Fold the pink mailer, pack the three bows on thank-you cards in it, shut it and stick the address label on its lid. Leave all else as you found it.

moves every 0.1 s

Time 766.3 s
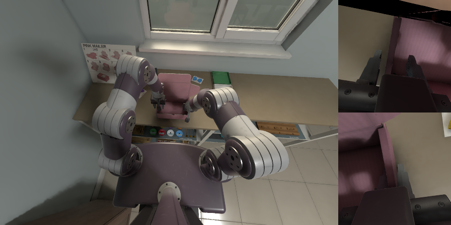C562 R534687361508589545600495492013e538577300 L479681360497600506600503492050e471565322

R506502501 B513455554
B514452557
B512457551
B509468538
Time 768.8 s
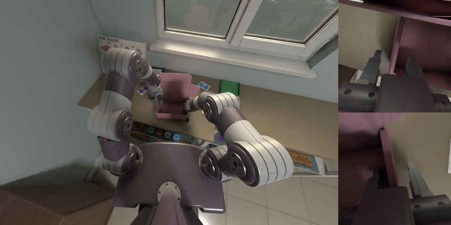C562 R533687361508589545600496491050e537579295 L475669361499600505600501491050e465557317

R500485494490500502500 L475483490
R500482494489500502500 L470484493501503500500
R500485495489501501500 L471493500501507500500
R500487496490501501500 L473499506501510501500
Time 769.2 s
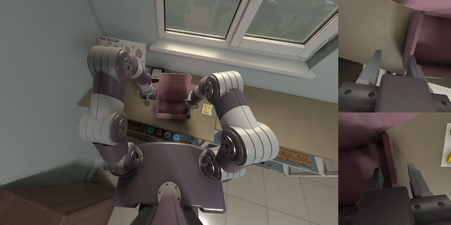C562 R533681359506594533600497491050e536565308 L466665359501600506599500487050e458553313

R500488496491500502500 L474501508501510501500
R502487495491500501500 L472501509502511501500
R502487494490501501500 L469500512502511501500
R501487493490501502500 L467500514502511501500
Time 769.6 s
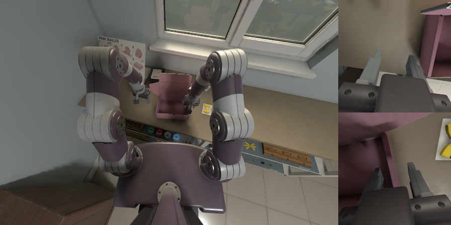C562 R534675357504598518600498490050e536556316 L452666364502600508595501469050e451554315

R502484491490500502500 L466501519502512501500
R512477487491500502500 L467504532503516502500
R525474485494501502500 L471508545503519502500
R539485485496504501500 L483512554503520502500
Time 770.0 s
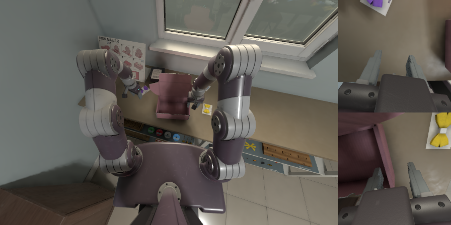C562 R539666353500600507599500490050e541550311 L439668378503599511585503448050e443561323

R550497488496506500500 L495514559504519501500
R559502495497507500500 L502515562505519501500
R560506504497508499500 L503513555504517501500
R546520515497508499500 L502507532503510501500
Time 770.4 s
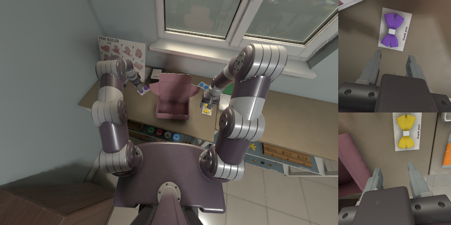C562 R561667351499600502598501480050e554551311 L437674402506599513567506426050e441581336

R530529522498507499500
R515521514499505499500
hold
hold
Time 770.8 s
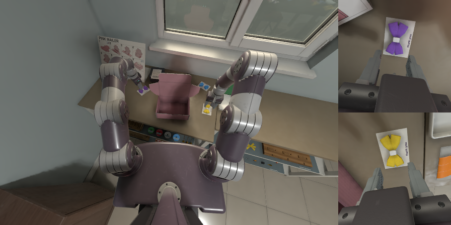C562 R569675357499600499596501473050e560560318 L437675405506599514565507425050e441583337

hold
R501513506500501499500 L505513506500499500500
R502526512500503500500 L510525511500497500500
R502529510 L510528511
